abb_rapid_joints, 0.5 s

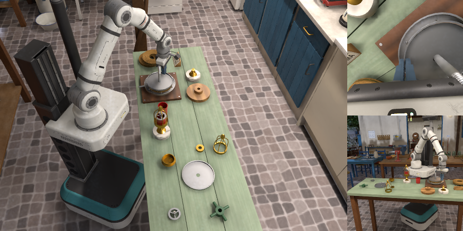R joints -69 34 108 0 38 69, 244 479 67, 0 0 -100, 0 -100 0, 2. Torso joints 499. Base. Camera 786 -715 1239, -24 59 -77, 92 38 1
MoveAbsJ [-69.0,34.1,108.0,-0.1,37.6,69.2], vmax, fine, tool0;
g_MoveTo 2.4;
Set_torso [499.3];
Set_base [0.0,0.0,0.0];

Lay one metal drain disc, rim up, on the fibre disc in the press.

MoveAbsJ [-68.9,34.0,108.2,0.3,37.2,68.7], vmax, fine, tool0;
g_MoveTo 50.3;
